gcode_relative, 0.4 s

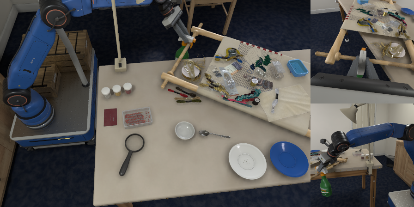R 155 927 54, 38 57 -73, 84 -55 0, 24. Camera 1086 652 893, -53 5 -85, 10 99 0

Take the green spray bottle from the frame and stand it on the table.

G91 G1 X0.2 Y0.2 Z3.1 A-0.7 B0.5 C0.0 S0.2
